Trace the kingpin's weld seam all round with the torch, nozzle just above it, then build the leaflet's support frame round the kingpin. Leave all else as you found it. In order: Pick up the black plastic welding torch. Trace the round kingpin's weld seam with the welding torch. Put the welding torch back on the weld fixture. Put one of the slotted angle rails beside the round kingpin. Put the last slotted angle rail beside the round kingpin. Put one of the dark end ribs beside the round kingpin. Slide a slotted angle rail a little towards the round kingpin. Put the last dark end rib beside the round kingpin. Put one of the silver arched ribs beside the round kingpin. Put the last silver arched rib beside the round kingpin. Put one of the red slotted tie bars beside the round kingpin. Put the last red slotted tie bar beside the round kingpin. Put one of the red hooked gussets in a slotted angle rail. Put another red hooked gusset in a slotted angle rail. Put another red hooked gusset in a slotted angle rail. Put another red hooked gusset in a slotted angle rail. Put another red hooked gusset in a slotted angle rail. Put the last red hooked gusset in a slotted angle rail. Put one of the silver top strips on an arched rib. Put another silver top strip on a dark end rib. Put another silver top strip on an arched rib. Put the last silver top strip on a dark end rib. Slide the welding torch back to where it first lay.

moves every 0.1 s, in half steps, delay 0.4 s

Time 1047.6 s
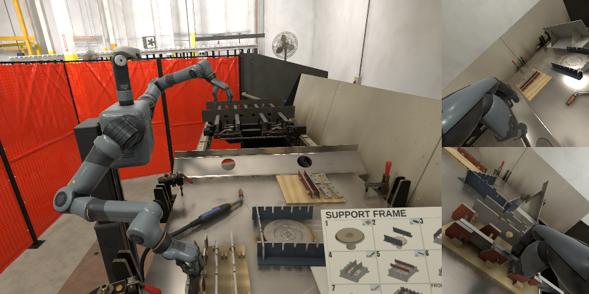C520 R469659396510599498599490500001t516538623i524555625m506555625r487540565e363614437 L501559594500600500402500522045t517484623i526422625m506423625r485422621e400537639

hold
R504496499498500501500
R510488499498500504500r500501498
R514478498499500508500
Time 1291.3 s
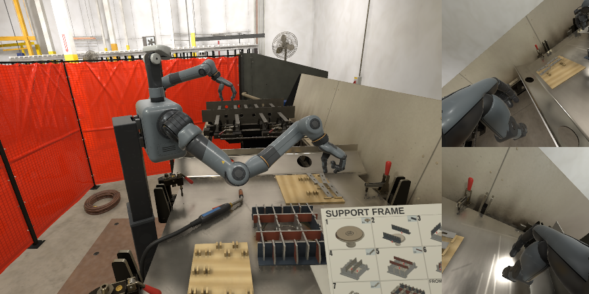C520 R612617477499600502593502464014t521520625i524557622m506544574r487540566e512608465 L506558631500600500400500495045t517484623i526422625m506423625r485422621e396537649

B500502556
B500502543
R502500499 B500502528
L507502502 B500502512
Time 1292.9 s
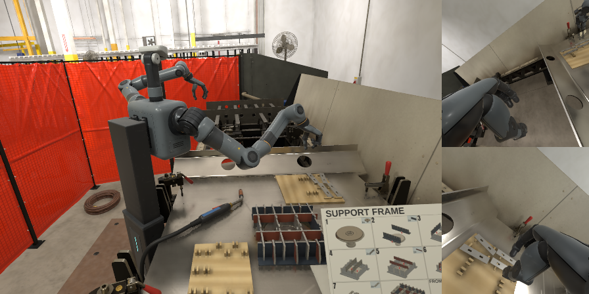C520 R616617546499600501600501497014t521520625i524557622m506544574r487540566e526608501 L464559657500600500408500461045t517484623i526422625m506423625r485422621e355537635

R498542501e499540498 L498544501e499540498
R500550500e497544500 L501550502e499542498
R502550499e497544500 L502548499e499542498
R502544499e500542500 L500542497e500540500
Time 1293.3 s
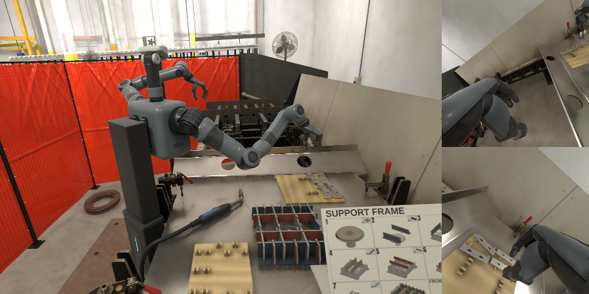C520 R616617546499600501600501497014t521520625i524557622m506544574r487540566e526609501 L464559656500600500408500461045t517484623i526422625m506423625r485422621e355537635

R500532500e503538500 L499530498e503540500
Re504526502 L498516501e504530502
L500504500
hold
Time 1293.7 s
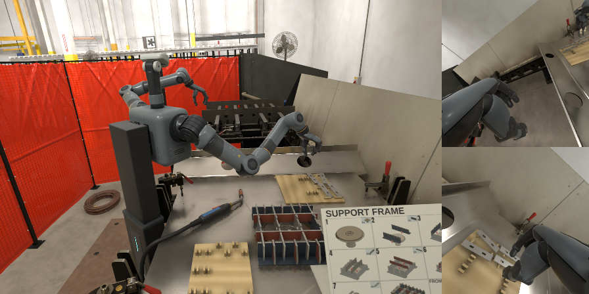C520 R616628546499600501600502497014t521520625i524557622m506544574r487540566e526618501 L464570657500600500408500461045t517484623i526422625m506423625r485422621e355546634

L499500498
R499502498
Rt496504499i501511503m500500501
R508508494500502500500t496501499i501514503
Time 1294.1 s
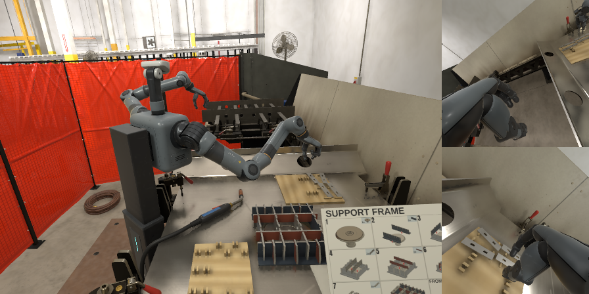C520 R616632546499600501600501497014t521520625i524557622m506544574r487540566e526623501 L464574656500600500408500461045t517484623i526422625m506423625r485422621e356552635

R514516486500504500500
R523526475500506497500
R531534469500508497500
R539542462500510497500i500501500
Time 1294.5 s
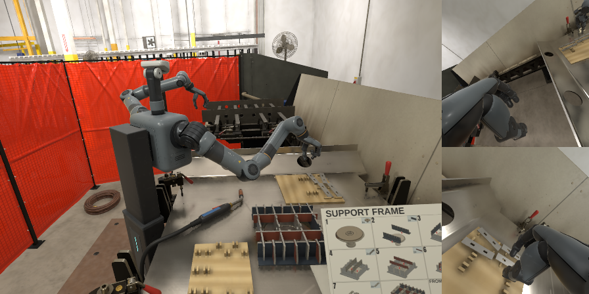C520 R616632546499600501600501497014t520521625i525559623m506544574r487540566e526623501 L464574656500600500408500461045t517484623i526422625m506423625r485422621e355552635

R545550457499512496500
R543558458499514496500
R539562462499514496500
R528560474
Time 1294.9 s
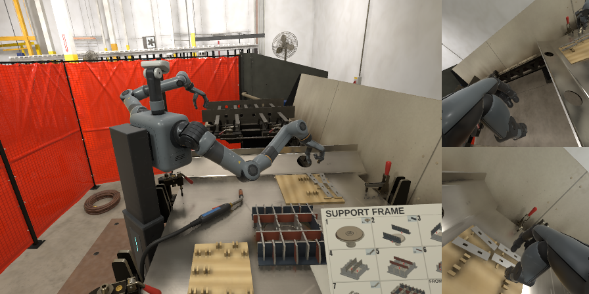C520 R620637541500600501600501493020t517521624i526571625m506544575r487540566e526624499 L464574656500600500408500461045t517484623i526422625m506423625r485422621e355552635

R518558485500504497500
R508548494
R503536497500500500500
R500520500
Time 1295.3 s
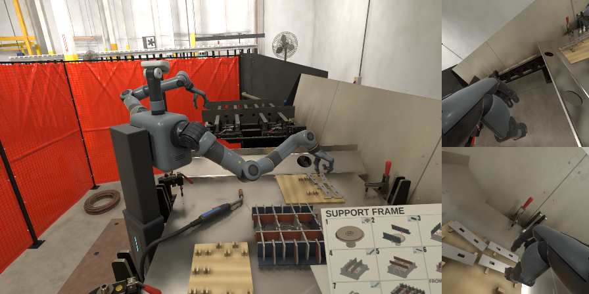C520 R630649533502600501599498483020t517521624i526572625m506544575r487540566e526623498 L464574656500600500408500461045t517484623i526422625m506423625r485422621e355552634

hold
R499500498
hold
hold
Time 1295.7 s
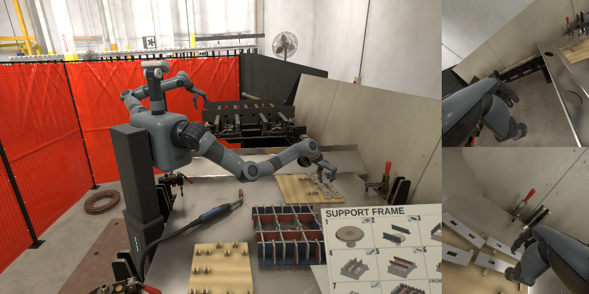C520 R632659530502600501598498481020t517521624i526572625m506544575r487540566e526624499 L464574656500600500408500461045t517484623i526422625m506423625r485422621e355552635

hold
hold
R502500499
hold
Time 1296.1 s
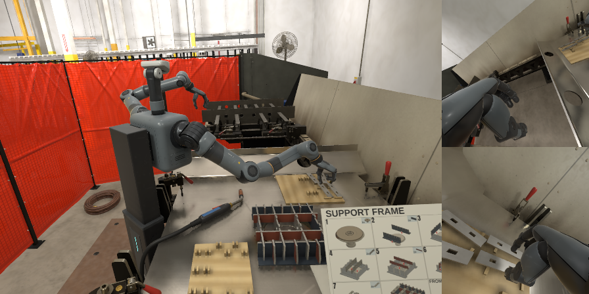C520 R632660530502600501598498481020t517521624i526572625m506544575r487540566e525624499 L464574656500600500408500461045t517484623i526422625m506423625r485422621e355552635

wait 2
R498512501
R498526501500502500500
R498538501
R500538500
R498532501
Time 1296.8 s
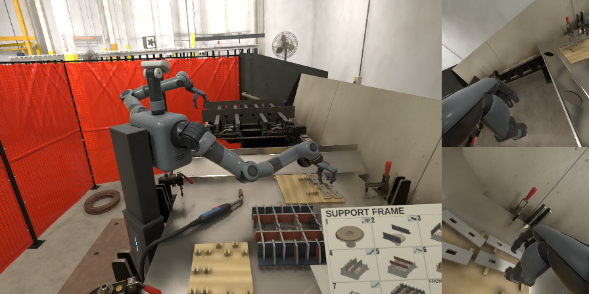C520 R632660530502600501598498481020t517521624i526572625m506544575r487540566e525624499 L464574656500600500408500461045t517484623i526422625m506423625r485422621e355552635

R498526501
R500522500
R500520500
R500510500
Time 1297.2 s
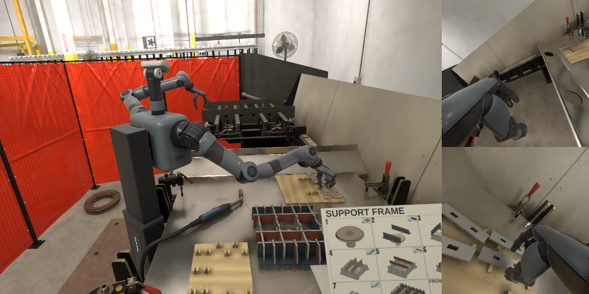C520 R632667530502600501598498480020t517521624i526572625m506544575r487540566e525625500 L464574656500600500408500461045t517484623i526422625m506423625r485422621e355552635

hold
hold
Rt500499500
hold
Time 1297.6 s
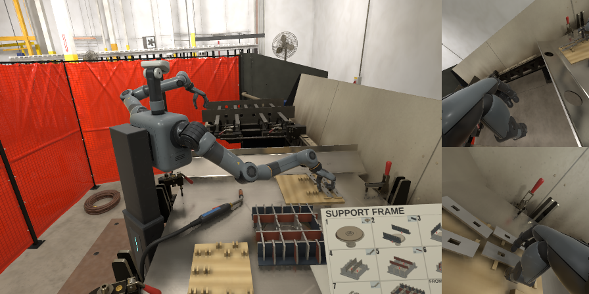C520 R632671530502600501598498480020t517521624i526571625m506544575r487540566e524626500 L464574656500600500408500461045t517484623i526422625m506423625r485422621e355552635

Rt500505500i499496500
hold
Rt500505500i499496500
Rt500506500i499495500
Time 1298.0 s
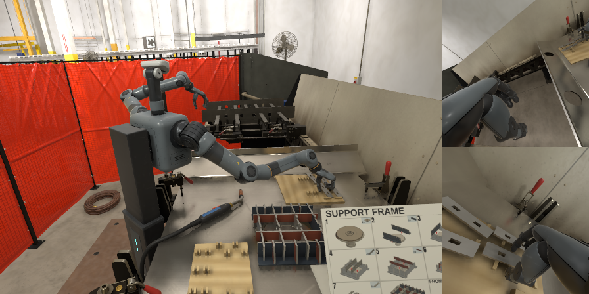C520 R632671530502600501598498481020t517521624i526572625m506544575r487540566e524626500 L464574656500600500408500461045t517484623i526422625m506423625r485422621e355552635

R502508499t500505500
Ri499495500
Rt501507498i499493498m500500499
Rt502517494i498482493m500500497r500500497
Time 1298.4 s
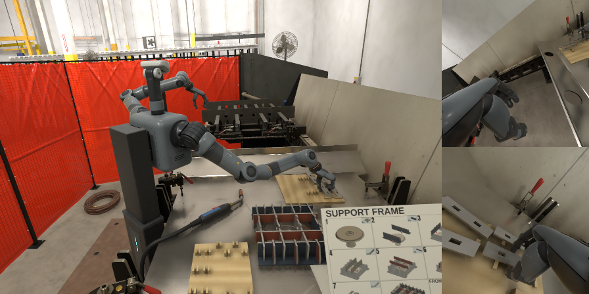C520 R632671530502600501598498481014t517525624i525568625m506544575r487540566e524626501 L464574656500600500408500461045t517484623i526422625m506423625r485422621e355552635

Rt504527490i498474488
Rt504527490m500500497r500500497
Rt505527490i498474489m500500497r500500497
Rm500500497r500500497
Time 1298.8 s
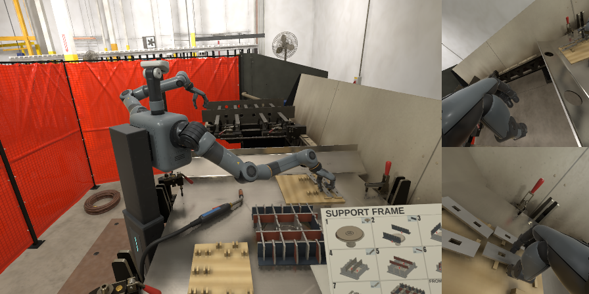C520 R632671530502600501598498481010t516528624i525565625m506544575r487540566e524626501 L464574656500600500408500461045t517484623i526422625m506423625r485422621e355552635

R500500497m500500497r500500497
R500486497
R500464497t507526491m500500497r500501497
R502440499
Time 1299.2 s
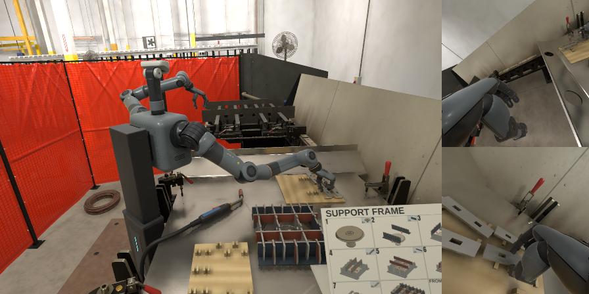C520 R632672531502600501598498480008t514529623i525563624m506544571r487540563e524626501 L464574656500600500408500461045t517484623i526422625m506423625r485422621e355552635

R499426498
R499420498t508527490m500500497r500501498
R491426489500502500500
R474444467e493506464
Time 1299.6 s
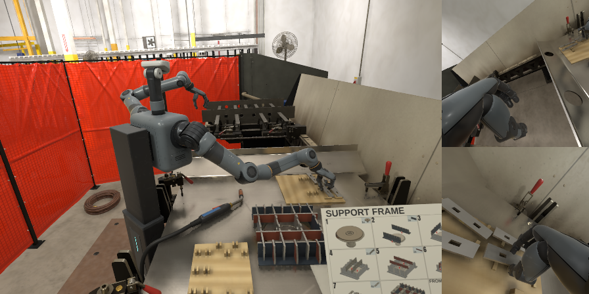C520 R632669530502600501598498480008t514529623i525564625m506544568r487541559e524626500 L464574656500600500408500461045t517484623i526422625m506423625r485422621e355552635

R458466441e475522443
R443486423501502502500e460534434
R437496412501504502500e450536432
R435502414
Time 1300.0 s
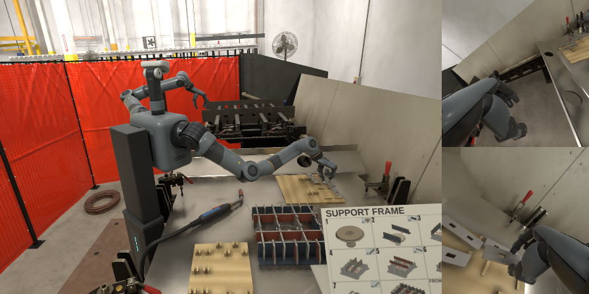C520 R631653529503600501598498480008t514529623i525564625m506544564r487542557e526624498 L464574656500600500408500461045t517484623i526422625m506423625r485422621e355552635

R435504416500502503500
R433504415
R434504412500504503500
R435502411
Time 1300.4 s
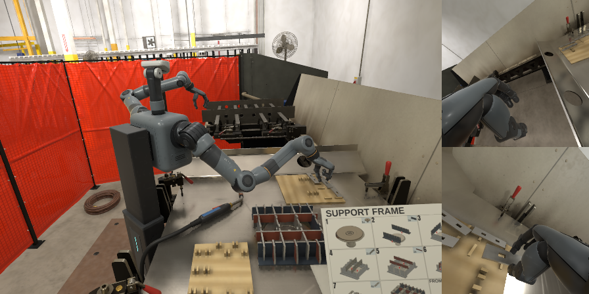C520 R621648515503600501598497478008t514529623i525564625m506544564r487542556e518630485 L464574656500600500408500461045t517484623i526422625m506423625r485422621e355552635

R434504412498504501500
R434502412
R435502414500502503500
R435502414500502503500t509527490i498474488m500501499r500501500e430502457
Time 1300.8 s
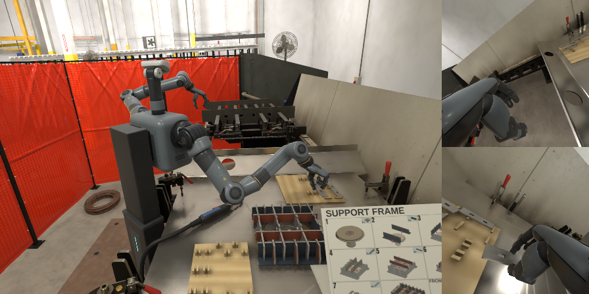C520 R607648497503600500597498477008t514529623i525564625m506544564r487542556e505636472 L464574656500600500408500461045t517484623i526422625m506423625r485422621e355552635

R433502415500504503500e428498461
R433502415
R439502418
R445504429498502501500
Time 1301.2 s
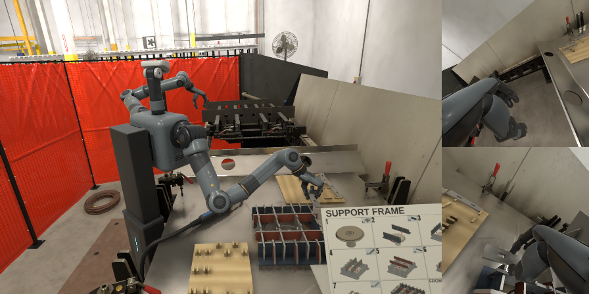C520 R593649478502600500597498476008t515529623i525564625m506544564r487542556e490639462 L464574656500600500408500461045t517484623i526422625m506423625r485422621e355552635

R458506444498504501500
R473518465
R486522483
R496514495
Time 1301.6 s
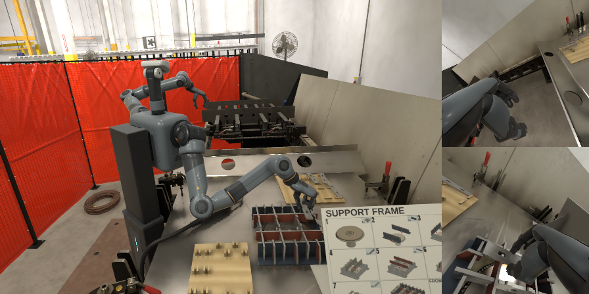C520 R580649460502600499597498474009t517529623i525564625m506545563r486543556e474638455 L464574656500600500408500461045t517484623i526422625m506423625r485422621e355552635

R500504500
hold
hold
Rt505527490
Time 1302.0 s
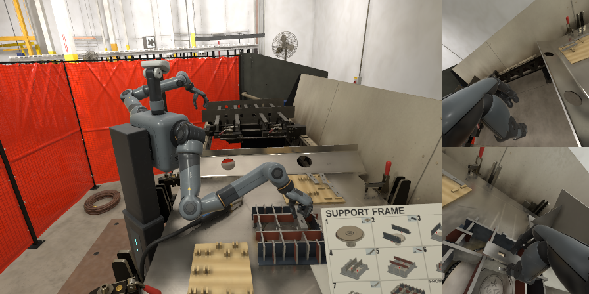C520 R573652451501600499596498473009t517529623i525564625m506545563r486543556e466638454 L464574656500600500408500461045t517484623i526422625m506423625r485422621e355552635

hold
R498500501499498498500
R498502501495496494500
R497504500494496492500
R497504500495496494500
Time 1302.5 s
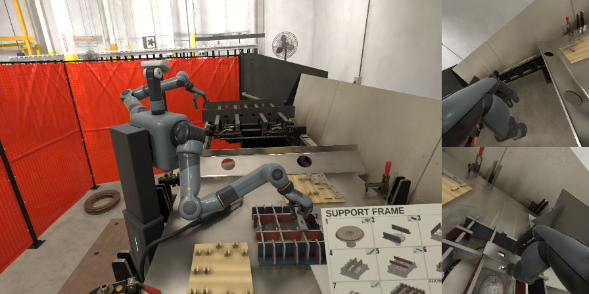C520 R573652451501600499596499473009t517529623i525564625m506545563r486543556e466638454 L464574656500600500408500461045t517484623i526422625m506423625r485422621e355552634

R498504501
R498506501499498498500
R500506500
R498506501
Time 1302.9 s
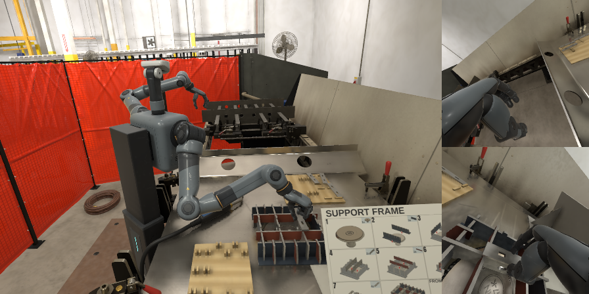C520 R573653451504600496597495475009t516529623i525564625m506545563r486543556e464638454 L464574656500600500408500461045t517484623i526422625m506423625r485422621e355552634

R497508500
hold
R497506500
R494508500
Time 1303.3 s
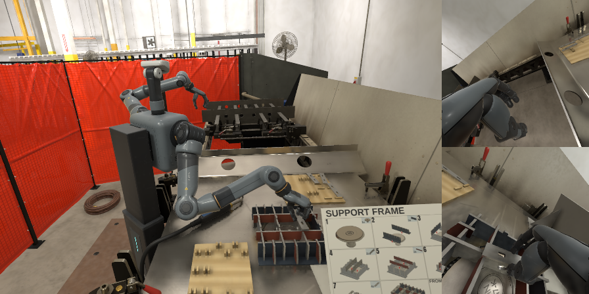C520 R573654451506600494597493476009t516529623i525564624m506545563r486543556e462638455 L464574656500600500408500461045t517484623i526422625m506423625r485422621e355552634

R497508500
R502508499
hold
hold
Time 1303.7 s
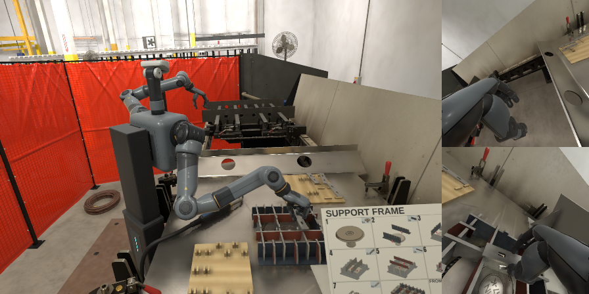C520 R573654452506600494597492476009t516529623i525564624m506545563r486543556e462638455 L464574656500600500408500461045t517484623i526422625m506423625r485422621e355552634

hold
hold
R502502499504504502500
R503500497510506502500
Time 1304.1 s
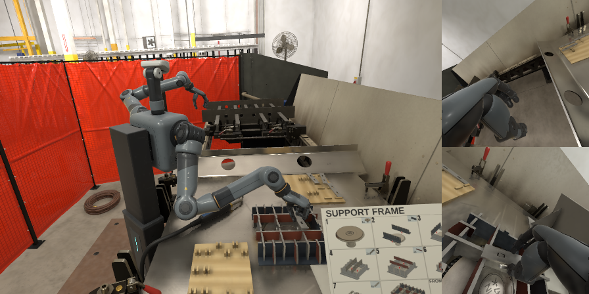C520 R572654452506600494597493476009t516529623i525564624m506545563r486543556e462638455 L464574656500600500408500461045t517484623i526422625m506423625r485422621e355552634

R503500497511508504500
R503498497511508504500
R504500499507506502500
R503502500
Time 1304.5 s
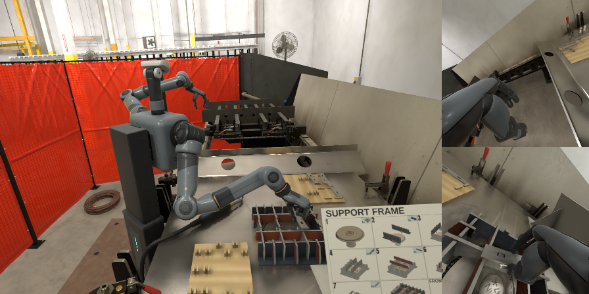C520 R572654452506600495597493475009t516529623i525564624m506545563r486543556e462639455 L464574656500600500408500461045t517484623i526422625m506423625r485422621e355552634

hold
R500504500
R497504500t509527490i498474488
hold
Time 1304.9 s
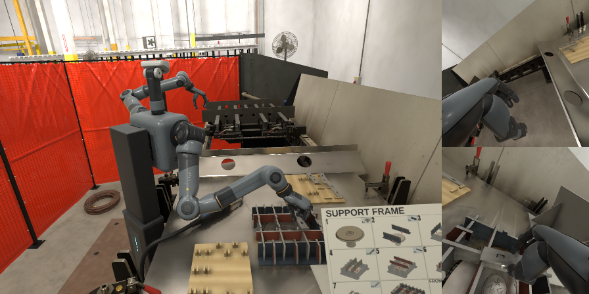C520 R573654451503600502595497470009t515529623i525563624m506545563r486543556e464639456 L464574656500600500408500461045t517484623i526422625m506423625r485422621e355552635

R497502500
R497502500
R500504500
R503504500
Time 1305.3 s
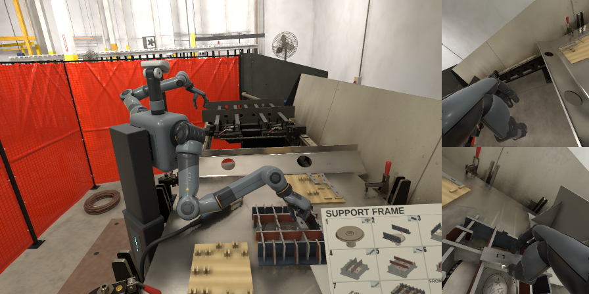C520 R573654451504600502595497470009t515529623i525563624m506545563r486543556e464639456 L464574656500600500408500461045t517484623i526422625m506423625r485422621e355552635

hold
hold
hold
hold
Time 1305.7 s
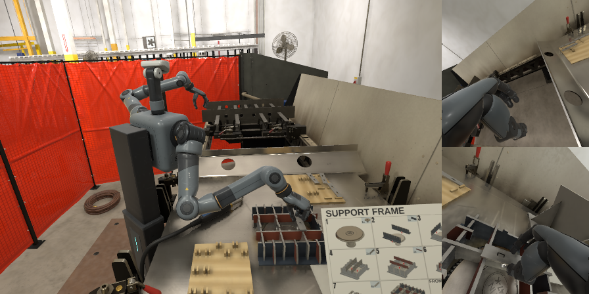C520 R572655451503600502595498470009t517529623i525563624m506545563r486543556e463639456 L464574656500600500408500461045t517484623i526422625m506423625r485422621e355552635

hold
hold
R500502500501500502500
R502504499
